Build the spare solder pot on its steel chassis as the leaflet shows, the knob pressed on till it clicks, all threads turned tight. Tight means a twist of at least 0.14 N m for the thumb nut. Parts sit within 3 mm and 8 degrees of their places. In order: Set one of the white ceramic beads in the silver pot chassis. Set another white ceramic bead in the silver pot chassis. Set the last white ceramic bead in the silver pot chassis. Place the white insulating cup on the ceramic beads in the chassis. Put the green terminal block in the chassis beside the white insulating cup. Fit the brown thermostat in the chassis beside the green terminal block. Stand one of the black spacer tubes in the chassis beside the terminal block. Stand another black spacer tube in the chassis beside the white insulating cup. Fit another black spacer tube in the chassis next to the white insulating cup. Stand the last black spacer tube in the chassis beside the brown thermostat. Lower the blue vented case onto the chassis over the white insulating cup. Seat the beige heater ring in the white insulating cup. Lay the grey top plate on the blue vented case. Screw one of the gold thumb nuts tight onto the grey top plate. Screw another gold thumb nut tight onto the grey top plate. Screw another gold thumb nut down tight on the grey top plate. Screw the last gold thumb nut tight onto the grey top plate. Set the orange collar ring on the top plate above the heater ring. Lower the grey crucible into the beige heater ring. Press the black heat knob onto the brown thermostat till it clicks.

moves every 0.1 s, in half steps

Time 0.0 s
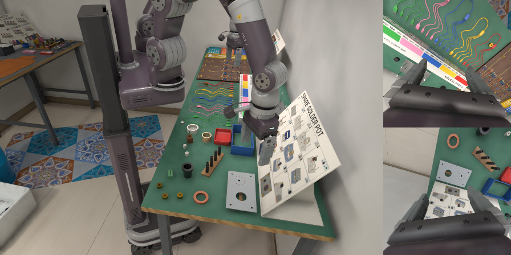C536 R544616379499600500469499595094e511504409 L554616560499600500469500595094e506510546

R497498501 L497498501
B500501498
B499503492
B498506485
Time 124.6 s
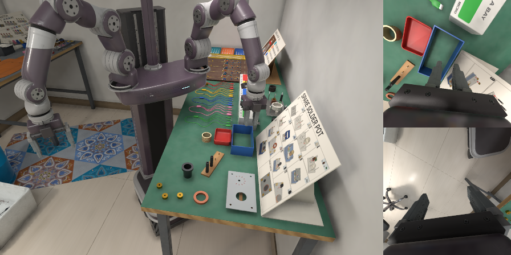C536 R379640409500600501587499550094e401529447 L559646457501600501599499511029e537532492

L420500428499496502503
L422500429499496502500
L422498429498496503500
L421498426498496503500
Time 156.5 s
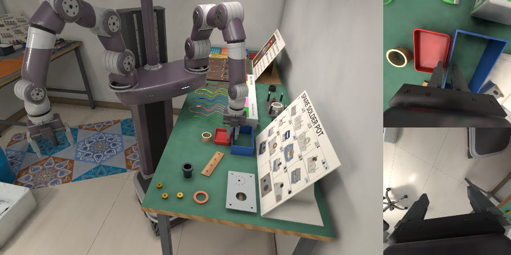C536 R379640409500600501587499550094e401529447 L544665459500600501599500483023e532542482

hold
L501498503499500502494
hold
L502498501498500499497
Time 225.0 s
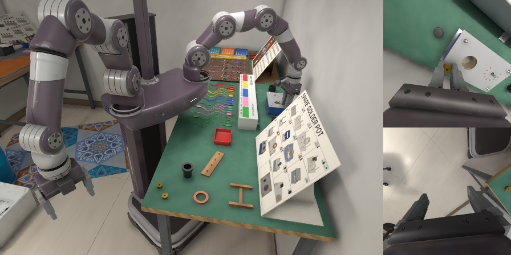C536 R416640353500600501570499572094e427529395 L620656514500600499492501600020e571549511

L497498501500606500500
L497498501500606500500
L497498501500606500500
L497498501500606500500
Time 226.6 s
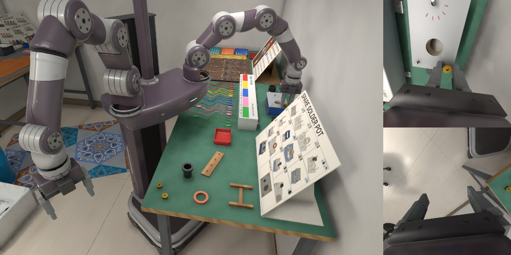C536 R416640353500600501570499572094e427529395 L620656514499600499600501491027e572550511

L499498502500396500500
L499498502500394500500
L499498502500394500500
L499498502500394500500
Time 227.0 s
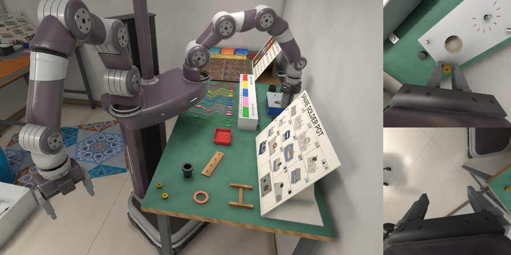C536 R416640353500600501570499572094e427529395 L620656514499600499577501564027e572549511

L497498501500394500500
L497498501500394500500
L500498500500394500500
L500498500500396500500
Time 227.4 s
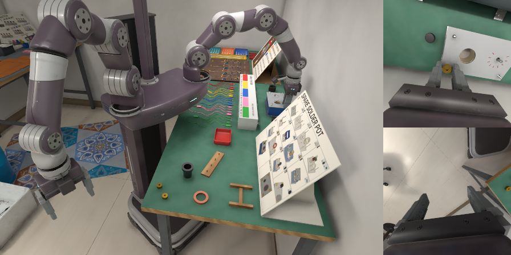C536 R416640353500600501570499572094e427529395 L620656514500600500507500600027e571549511

L497498501500394500500
L497498501498394499500
L499498502498394499500
L499498502500396500500
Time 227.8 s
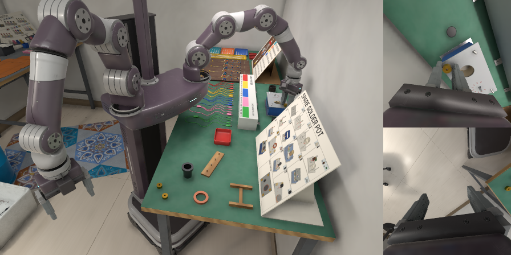C536 R416640353500600501570499572094e427529395 L620656514500600500433500574027e571549511

L499500502499396502500
L499500502500394500500
L499498502500400500500
L498498499500438500500
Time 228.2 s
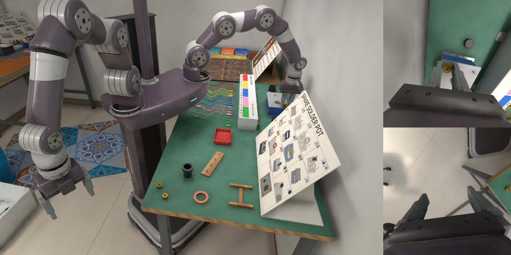C536 R416640353500600501570499572094e427529395 L620656514499600500400499506027e572549511

hold
hold
L499498502498500499473
hold
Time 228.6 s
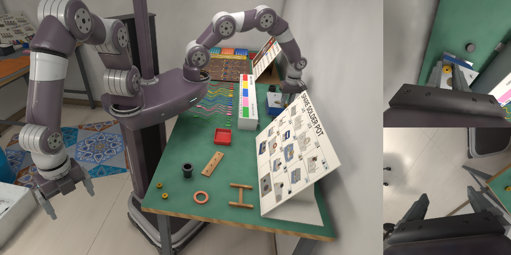C536 R416640353500600501570499572094e427529395 L620656514499600499400499497020e572549511

hold
hold
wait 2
L499498502500544500500
L499498502501588498500
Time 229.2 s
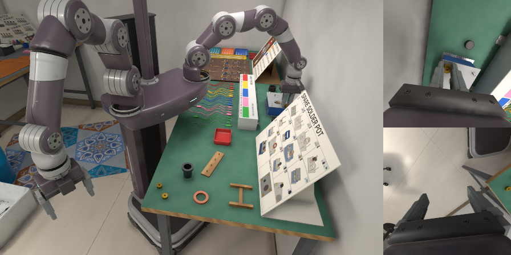C536 R416640353500600501570499572094e427529395 L620656514499600499402499519019e572550511

L499498502501604498500
L499498502500606500500
L499498502500606500500
L499498502500606500500
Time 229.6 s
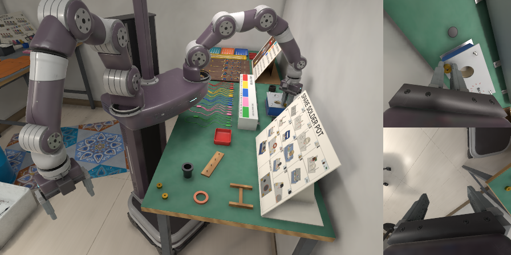C536 R416640353500600501570499572094e427529395 L620656514499600499445500584019e572549511

L499498502500606500500
L499498502501606498500
L499498502501604498500
L499498502500606500500
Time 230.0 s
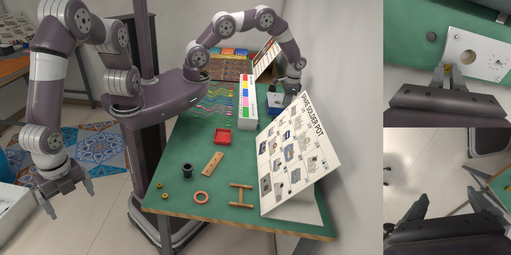C536 R416640353500600501570499572094e427529395 L620656514500600499522501598019e571549511

L499498502500606500500
L499498502500606500500
L499496502500606500500
L497496501501604498500
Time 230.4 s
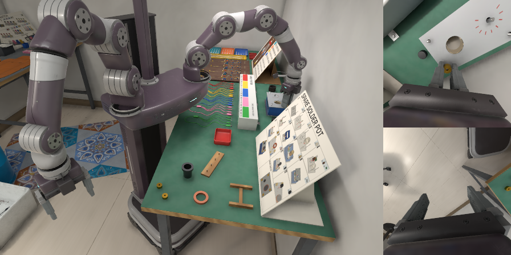C536 R416640353500600501570499572094e427529395 L620656514499600499585501552019e572550511

L497496501501606498500
L497496501500606500500
L497496501500606500500
L497496501500598500510
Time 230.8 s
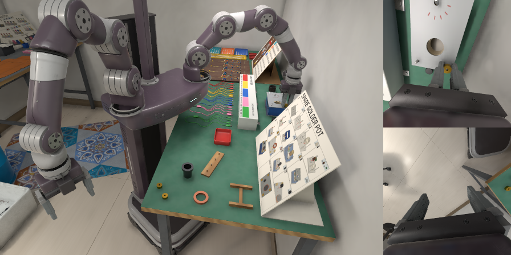C536 R416640353500600501570499572094e427529395 L620656514499600499597501476019e572549511

L497496501500562500508
hold
hold
L499500502500492500500
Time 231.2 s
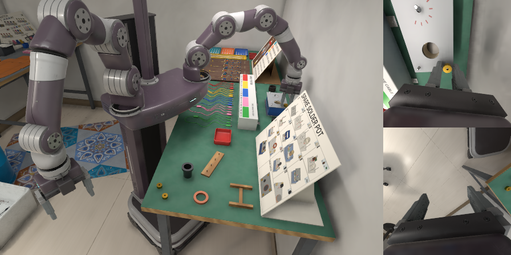C536 R416640353500600501570499572094e427529395 L620656514499600499592501460027e571549511

L500500500500456500500
L500498500500418500500
L499498502500400500500
L497498501500398500500
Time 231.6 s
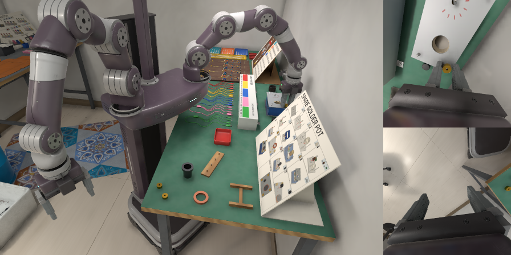C536 R416640353500600501570499572094e427529395 L620656514499600499598501519027e572550511

L497498501500398500500
L499498502500396500500
L499498502500396500500
L499498502500396500500
